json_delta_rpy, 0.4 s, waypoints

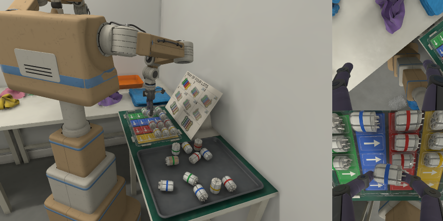R 324 -247 92, 2 1 -100, -81 -58 -2, 46, tips 0 -32 146, 0 31 146. L 413 229 373, 0 0 -100, 0 -100 0, 126, tips 0 75 146, 0 -74 147. Base. Camera -632 -662 634, 85 28 -45, 34 -94 5

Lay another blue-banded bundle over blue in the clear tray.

{"right": {"position": {"x": 44.6, "y": 28.1, "z": -8.4}, "rotation": {"roll": -0.6, "pitch": 0.7, "yaw": 3.9}, "grip": 0.24, "thumb": {"thumb_x": 0.0, "thumb_y": 9.7, "thumb_z": -2.1}, "index": {"index_x": 0.0, "index_y": -14.9, "index_z": -3.8}}, "left": {"position": {"x": 0.2, "y": 0.9, "z": -0.3}, "rotation": {"roll": -0.1, "pitch": 0.0, "yaw": 0.0}}, "base": {"forward": 0.1, "left": 0.0, "turn_left": 0.0}}
